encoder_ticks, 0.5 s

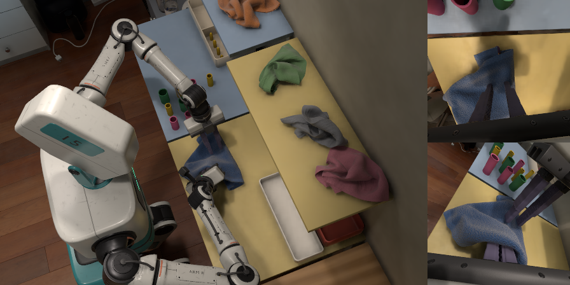R joints 70 26 -105 118 24 -40 16, 383 110 28, 32 69 -65, 88 3 47, 2. L joints 98 51 -114 116 -91 56 -21, 418 153 44, 8 -27 -96, 99 11 5, 28. Torso joints 303. Base. Camera 267 -600 1515, 9 46 -88, 93 -35 -9
2850,2345,848,3388,2317,1595,2229,2,3158,2633,751,3371,1017,2680,1807,28,303,0,0,2048

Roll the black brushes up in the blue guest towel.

2850,2344,848,3387,2318,1595,2229,6,3150,2634,748,3369,1010,2673,1805,28,303,0,0,2048
